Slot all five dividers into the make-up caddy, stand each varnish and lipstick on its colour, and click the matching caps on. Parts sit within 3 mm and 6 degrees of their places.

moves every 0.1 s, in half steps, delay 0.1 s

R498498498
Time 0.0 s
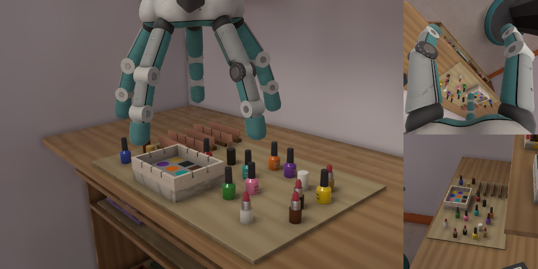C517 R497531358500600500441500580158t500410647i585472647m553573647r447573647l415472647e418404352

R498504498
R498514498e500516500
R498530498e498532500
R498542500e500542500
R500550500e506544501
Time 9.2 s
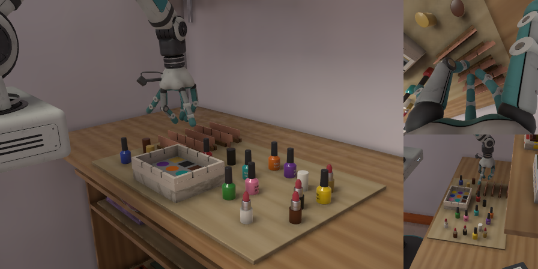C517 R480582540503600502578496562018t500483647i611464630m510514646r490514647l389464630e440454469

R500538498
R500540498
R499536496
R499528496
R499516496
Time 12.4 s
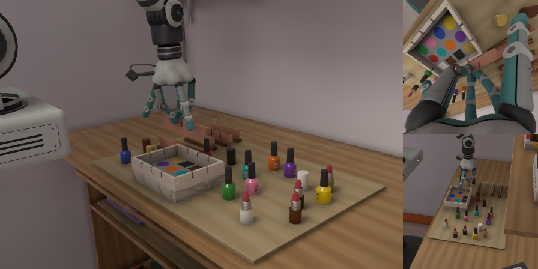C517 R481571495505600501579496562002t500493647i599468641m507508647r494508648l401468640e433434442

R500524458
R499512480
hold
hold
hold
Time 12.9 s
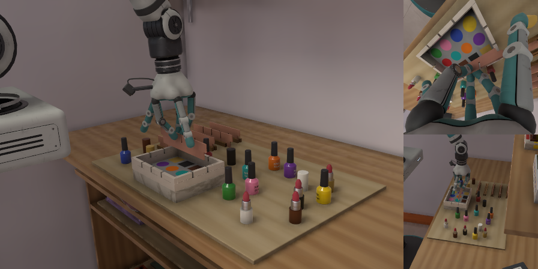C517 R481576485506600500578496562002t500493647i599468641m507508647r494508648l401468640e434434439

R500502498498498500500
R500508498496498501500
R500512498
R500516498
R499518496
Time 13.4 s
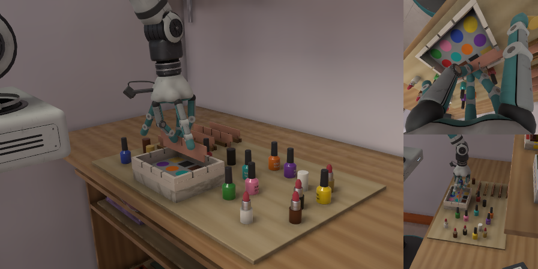C517 R481579485505600498578497563002t500493647i599468641m507508647r494508648l401468640e435435441

R499518496
R499516496502498500500
R501514496504498501500
R501508496
hold
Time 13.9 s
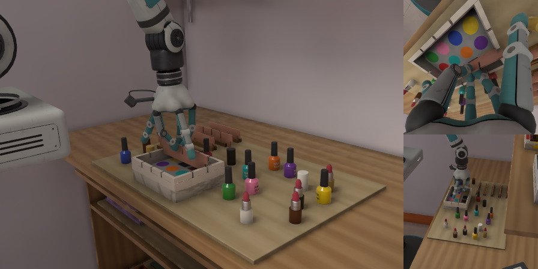C517 R481584485504600499577497563002t500493647i599468641m507508647r494508648l401468640e438437444

hold
R500500498
R502504500
R502504500
R500502498
R495500495
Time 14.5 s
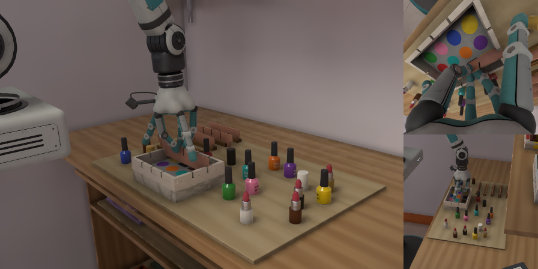C517 R482585485505600499577497563002t500493647i599468641m507508647r494508648l401468640e439438445

R495500493t500506497m494494496r505492495
R497500494
R497500494
R497500496
R500500498
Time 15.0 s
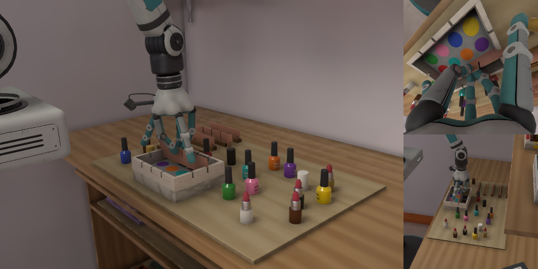C517 R481585485505600499577497563002t500493647i599468641m506508647r494508648l401468640e439438444

R502502500
R504502501
R504500501
R504500499
R500502498
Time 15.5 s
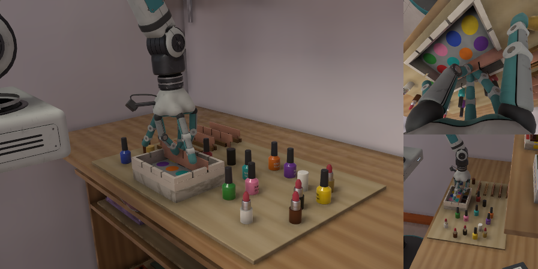C517 R482586485504600499577497563002t500493647i599468641m506508647r494507648l401468640e440438445

R497502496
hold
hold
hold
R499504496t500503498m497497498r503496498
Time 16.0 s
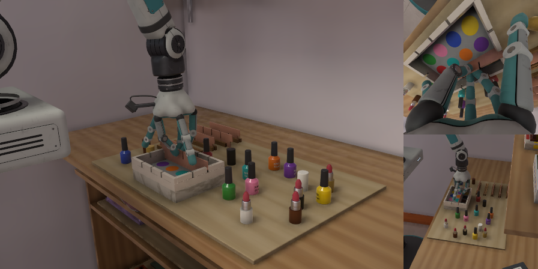C517 R481587485505600499577497563002t500493647i599468641m506508647r494507648l401468640e440439446

R499508496t500499500m500499500r500499500
Rm500501500r500501500
Rm500501500r500501500
R499496496t500499499m500501499r499501499
R500492498m501501499r499501499
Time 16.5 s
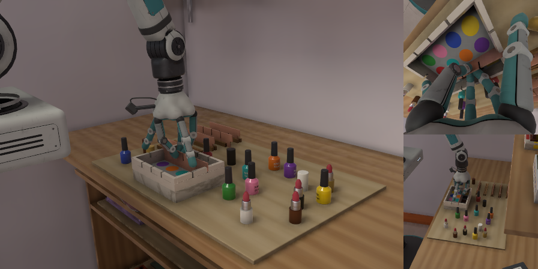C517 R481588485505600499577497563005t500491647i599468641m507509648r493509649l401468640e441439446

R500476500t500495499i501500499m503504499r497503499l499500499
R503460510t500492500i506498495m504506499r497505499l494498495
R512466543502500502500i509497493m503504500l491497493
R521480578i509497493m501502500l491497493
R526492595r500501500
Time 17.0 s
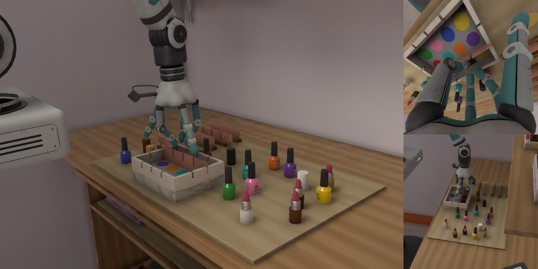C517 R483581489504600500577497563017t500484647i601468640m510514646r490513647l399468639e438437445

R528496597502502500500i508497493l492497493
R528498597i508497493
R526498595
R526500595l497499497
R528500597504500499500
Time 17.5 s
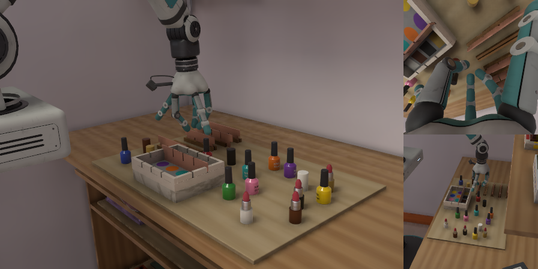C517 R490581517504600500578497562019t500483647i611464631m510514647r490514647l389464631e443447458

R528502597l499500499
R526506595l497499497
R525512593
R524518587504500499500
R518526568
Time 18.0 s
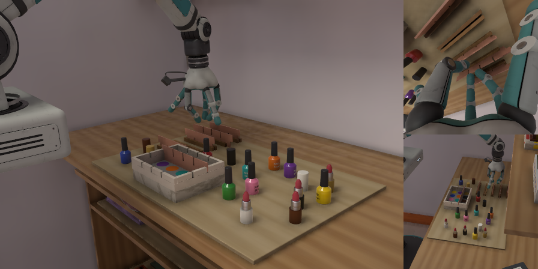C517 R498583547504600501578496562019t500483647i613463629m510514647r490514647l388464630e448463473

R512530543
R506518517
R502504502502500500500
hold
hold
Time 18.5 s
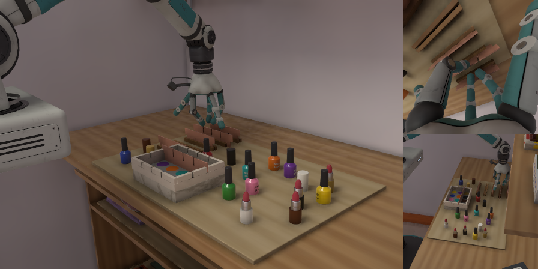C517 R500589556503600503578496562019t500483647i613463629m510514647r490514647l388464630e450475479

R500516498t500504500m498497500r503497500l499500499
R500534498t500505500m497496500r503496500
R500530498t500505500m497496500r504495500
R500512498t500505500m497496500r504495500
R499502496t500505500m497496500r504495500l498499498
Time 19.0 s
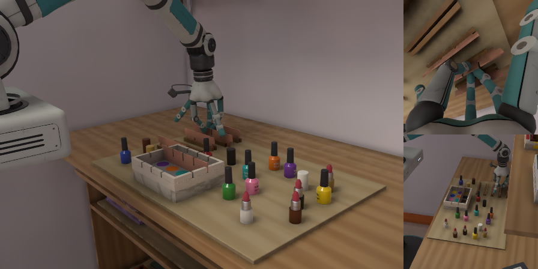C517 R500594556503600503578496562010t500487647i613463629m508511647r492511647l389464631e451478480

Rt500506500m496495500r505494502
Rt500506500m495494501r504494501
Rt500502499m495494501r504496497
Rt500504496i499500501m496495495r506493493l501500500
Rt500508494i495502504m494494492r507491492l504501504
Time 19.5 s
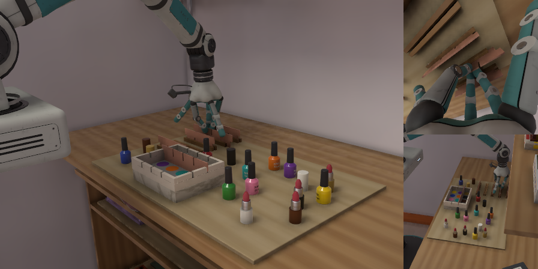C517 R500594556504600503578495562003t500492648i613463629m507508651r494507651l388464630e451478480

Rt500508495i492503507l507502506
Rt500507496i494502505l507502506
Ri494502505l506502505
R500492498i494502505l505502504
R500472498i494502504
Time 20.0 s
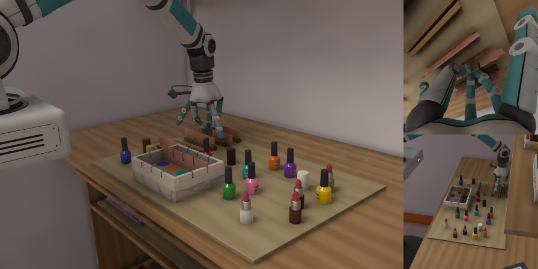C517 R500595556504600503578495562002t500492647i604466637m507507647r495507649l397466638e451478480

R497450496i495502504l503501502
R496426488
R493412479i497501502
R486418458i500499500l501500501
R477436435498500500500i501499499l502501501
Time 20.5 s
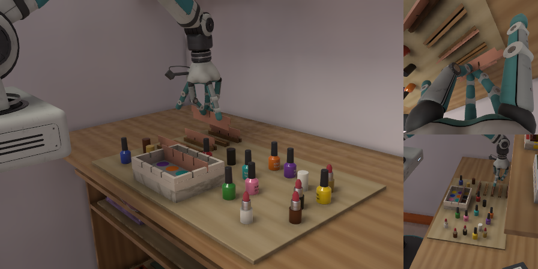C517 R499580554504600503578495562002t500492646i599468641m507507647r495507649l401468640e449468476

R470462417i501500499
R469486407
R466498404498502500500i502500499l503501501
R466498404
R466498404498500498500l504501502
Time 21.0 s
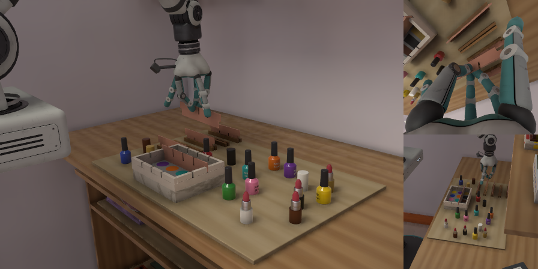C517 R492571532504600502578495562002t500492646i595469643m507507647r495507649l404469642e442449462

R466498404l505501502
R464498404498500500500
R466498404l504501502
R466500404498500500500
R467504406
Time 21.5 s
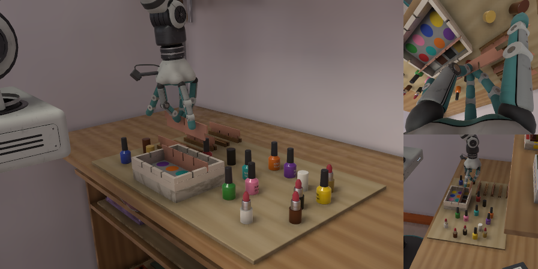C517 R482571503505600501578495562002t500492646i600468640m507507647r495507649l410471645e435437447

R467506406498500500500
R467510412
R474516429498500500500
R483520450
R492514473
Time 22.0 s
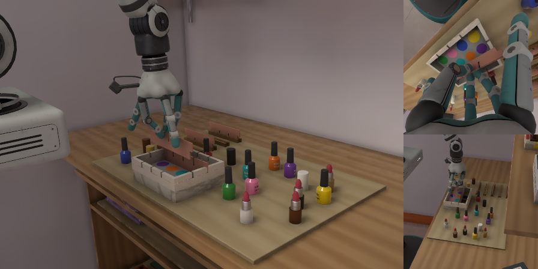C517 R474574482505600501578496562002t500492646i600468640m507507647r495507649l411471645e429431435

R497504490498500500500
hold
hold
R500502498500498498500
R502508498499496496500
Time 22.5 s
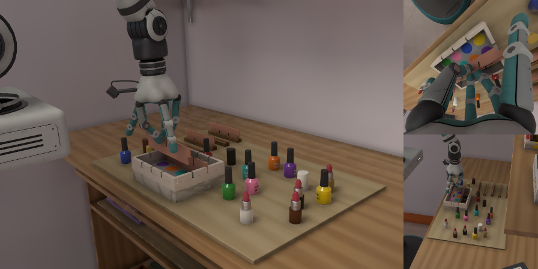C517 R473576479505600499578496562002t500492646i600468640m507507647r495507649l411471645e429431435

R500514498
R500516498
R500518498
R501518496
R501518496502500502500
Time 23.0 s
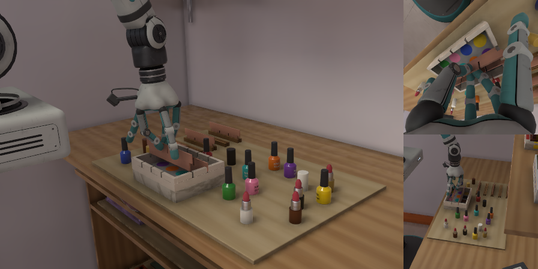C517 R473581479507600499577496563002t500492646i600468640m507507647r495507649l411471645e431433438

R501514496504500501500
R501508496504500501500
hold
hold
hold
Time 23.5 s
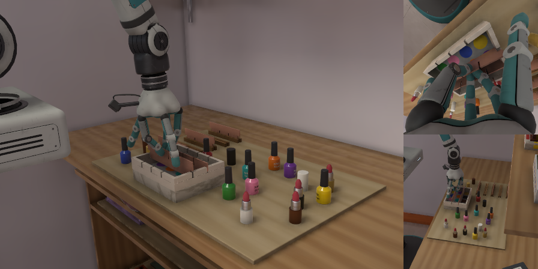C517 R473584479505600501577495563002t500492646i600468640m507507647r495507649l411471645e434434440

R500500498
R500502500
R500502500
R500502498
R497502494
hold
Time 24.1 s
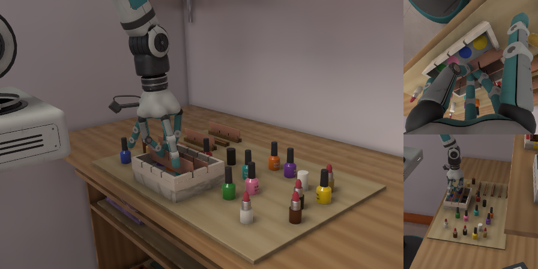C517 R473585479505600501577495563002t500492646i600468640m507507647r495507649l411471645e435434440

R497498494
R497500494
R497502496
R500504498
R502504500
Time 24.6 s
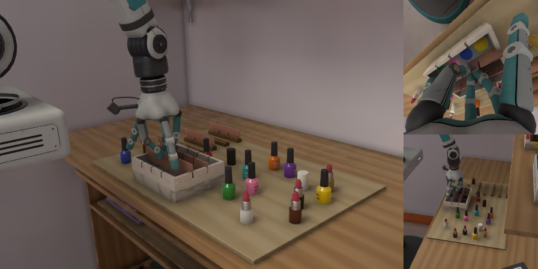C517 R473585478505600501577495563002t500492646i600468640m507507647r495507649l411471645e435434441

R504502499
R504500499
R502500500t500505497m495495496
R500500498
R497502496
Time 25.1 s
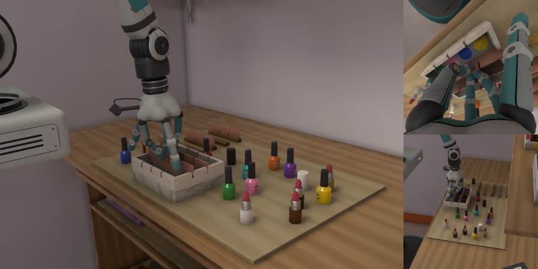C517 R474586479505600501577495563002t500492646i600468640m507507647r494506649l411471645e436435441

hold
hold
hold
R499502496t500503499m497497498r503496497
R499506496t500501500m500499500r500499500
Rt500499500m500501500r500501499
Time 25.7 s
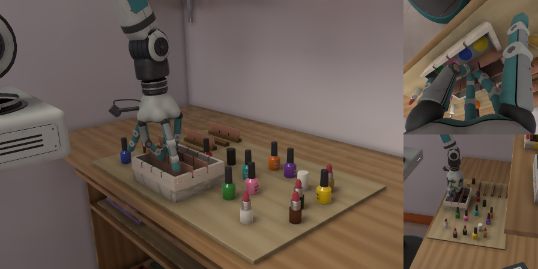C517 R473587479505600501577495563002t500492647i600468640m507507647r494507649l411471645e436435442

Rm500501500r499501499
R499496496t500499499m501501499
R499492496t500499499r499501499
R500476498t500495499i501500499m503504499r498504499l498500499
R503462508t500492500i506498495m503506500r496507499l488496493
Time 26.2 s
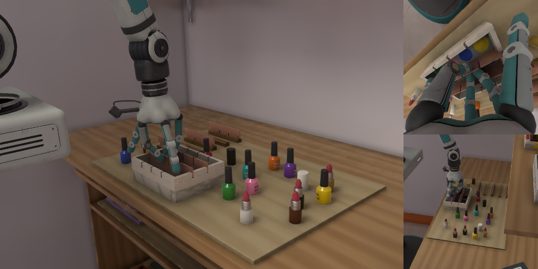C517 R473587479505600501577495563006t500490646i600468640m508509647r493508648l411471645e436435442

R511466537t500494501i509497493m502505500r497505499l487496492
R524478569i509497493l487496492
R528492587500502502500m500501500l488496492
R529498593i507497493l491497493
R529498591l492498494
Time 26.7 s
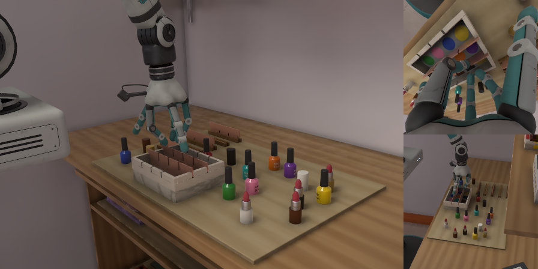C517 R477580490505600501577495563018t500483647i606466635m511514647r490514647l398467637e435436445

R529498591502500500500i505498496l496499496
R531498589l496499496
R531500589502500502500
R529502591l498499498
R529506591
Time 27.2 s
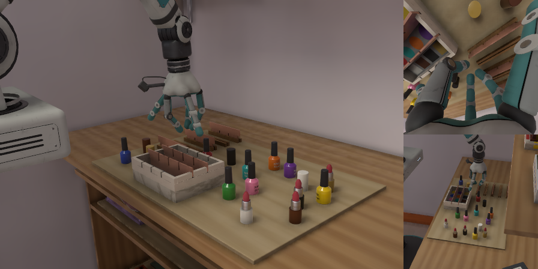C517 R486581518504600501578496562019t500483647i613463629m510514647r490514647l391465633e441446458

R528512587
R526518581504502499500l496499496
R519526560
R511530537502500500500
R506520515l498499498
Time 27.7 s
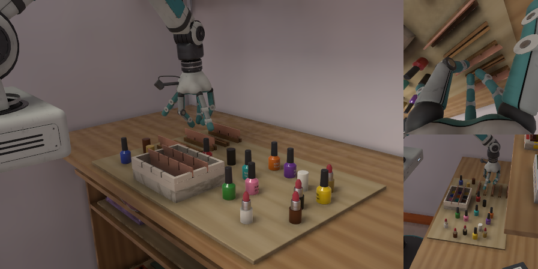C517 R493586542504600502579496562019t500483647i613463629m510514647r490514647l391465632e446461472

hold
hold
Rl496499496
R499502496t500503500m499498500r502498500
R499518496t500506500m497496500r504496500
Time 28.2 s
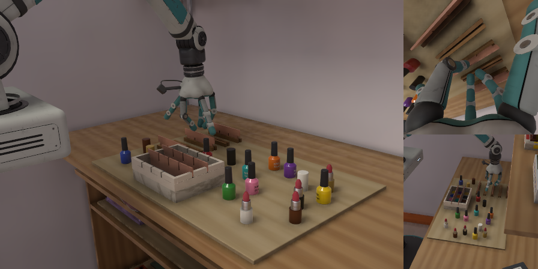C517 R493588544504600503578496562019t500483647i613463629m510514647r490514647l391465633e447464474

R499532496r504496500
R500526498t500506500m496495500r504495500
R500512498t500506499m496495499r503495499
Rt500506499m496495499r504494500
Rm495494501r505494501
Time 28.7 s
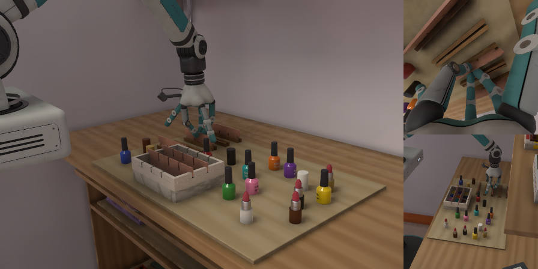C517 R494594544504600503578496562005t500491647i613463629m507509647r493509648l390465632e448467475

Rt500503498m497498498r503497497l497499497
Rt500506496i496501504m496495495r504495494l499499499
Rt500507495i494502505m495495493r505494493l503501503
Ri494502505m495495495l506502505
Ri494502505l507502506
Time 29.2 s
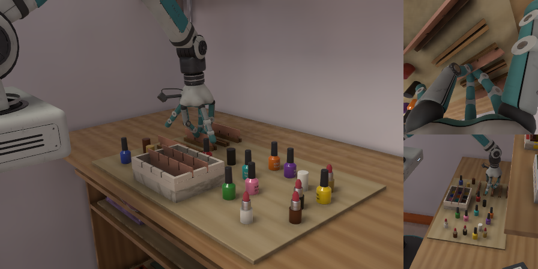C517 R493594544504600503578496562002t500493646i610464632m507508647r494508648l391465633e448467475

R499492496t500505497i494502505r505494496l506502505
R499472496500498500500i494502505
R499448494500494500500i494502504l503501502
R496438484500482500500i495502503
R492442475500470500500
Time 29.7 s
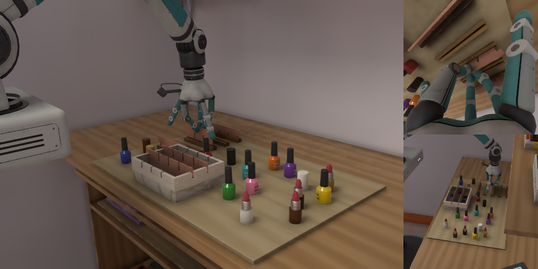C517 R493589544504600503577496564002t500493646i601467639m507508647r494508648l399467639e447464473

R489452467500464500500i495502503l502501501
R486462460500464500500i494502503l503501502
R483470454500464500500
R483476450500462502500i496501502l504501502
R483482448500462502500i496501502l502501501
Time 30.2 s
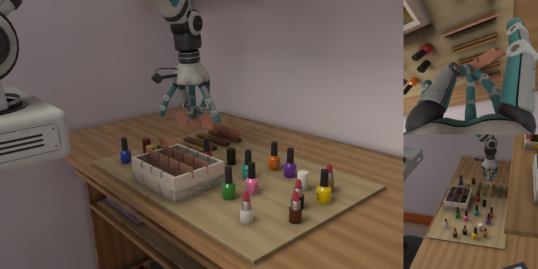C517 R490577534503600504553495585002t500493646i593470643m507508647r494508648l402468641e443452464

R483486448498464500500
R482490446498464500500l502501501
R482492446500464500500
R482494446500464500500
R480496446500462500500r505495496l503501501
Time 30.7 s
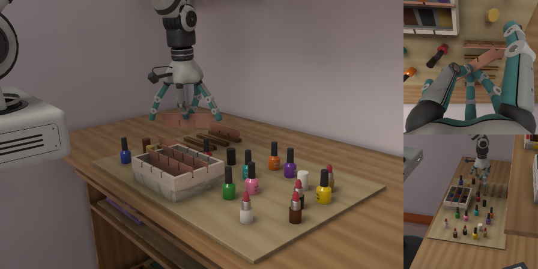C517 R486574520501600505520495598002t500493646i589471645m507508647r494508648l406470643e440444455

R482498446500462500500
R482498446498464500500
R482498446498464500500l502500501
R482498446500464500500
R482498446500464500500
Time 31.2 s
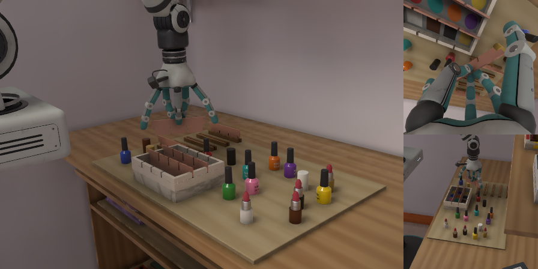C517 R481574507500600504487496599002t500493646i589471645m507508647r494508648l409471644e436438448

R480498446498462500500
R480498446498462500500
R482500446500464500500
R483506450500466500500
R486510458500470500500
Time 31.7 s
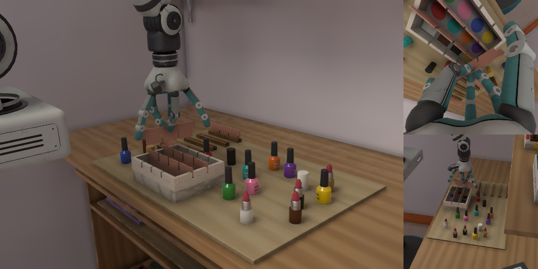C517 R476574493498600503453496588002t500493646i589471645m507508647r494508648l411471645e433434440

R492508475500482500500
hold
hold
hold
R499502496498500500500
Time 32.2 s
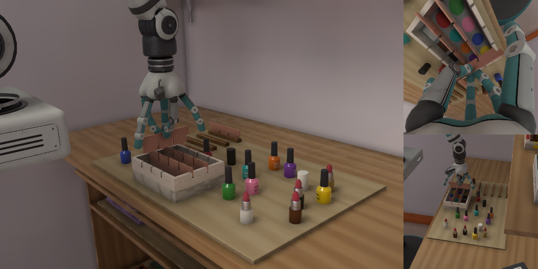C517 R474576486498600503438496579002t500493646i589471645m507508647r494508648l411471645e432433438

R499508496496498499500
R500512498m494495495
R500514498
R500514498
R500514498m496494496
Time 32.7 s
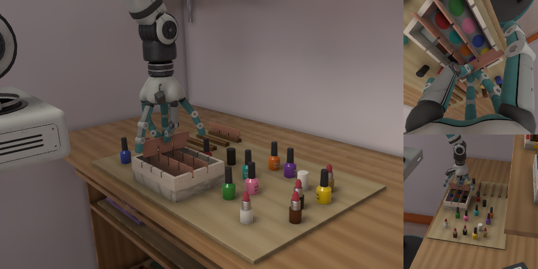C517 R474579486498600501438498578002t500493646i589471645m506508647r494508648l411471645e434434440

R502514498498500502500
R502512498497500505500
R502506498
R499502496500500502500
Rm494494496r504495496
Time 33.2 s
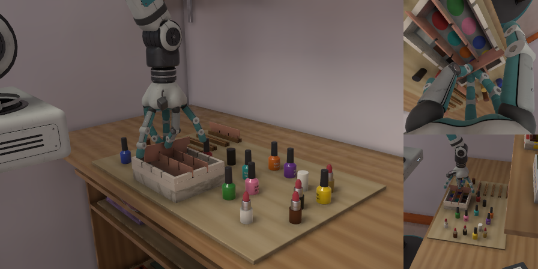C517 R474582486496600499438498578002t500493646i589471645m507508647r494508647l411471645e437436443

hold
R500498498
R500498498502502502500
R499500496
R499506496
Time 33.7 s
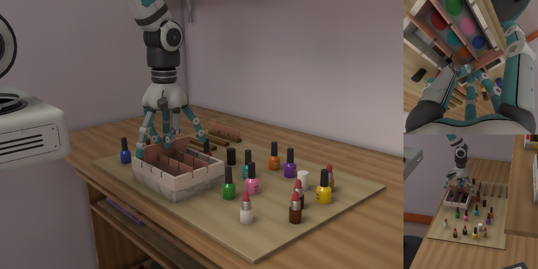C517 R474582486495600500438497578002t500493646i589471645m506508647r494508647l411471645e437436443

R499510496
Rm494494495r504496497
hold
hold
R500502500m493494495r505494496
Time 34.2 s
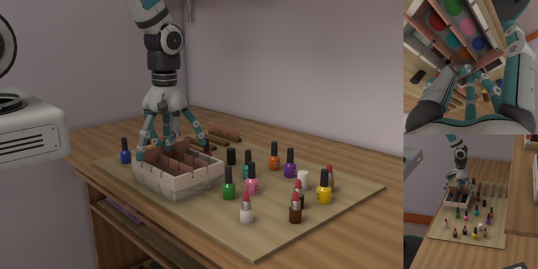C517 R474584486495600500438497579002t500493646i589471645m506508647r493508647l411471645e438437444

R498506500
R498506500
Rm496494497
R501500496
R501500494
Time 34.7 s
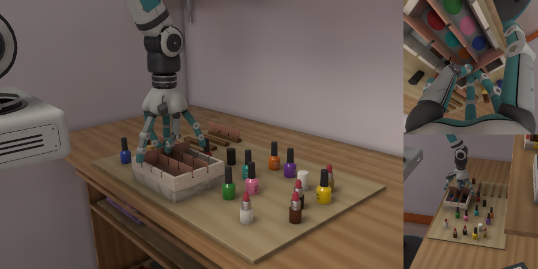C517 R474585486495600500438497579002t500493646i589471645m506508647r493508647l411471645e439438445

R503500494m495494496
R503500494
R501502496
R499502496
R498502498
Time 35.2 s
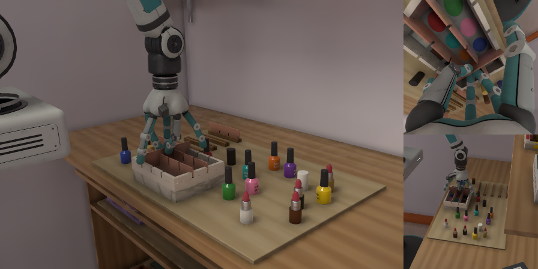C517 R474586486495600500438496579002t500493646i589471645m506508647r494508647l411471645e439438445

R496502501
R496502501
R496504501
R498504498
R501506496t500504498
hold
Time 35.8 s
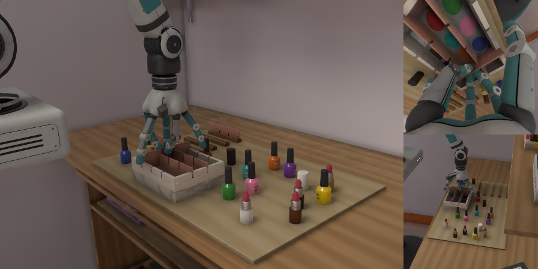C517 R474586486495600500438497579002t500493646i589471645m506507647r494507647l411471645e439438445

hold
hold
R499498496
R499494496
R500490498499500504500
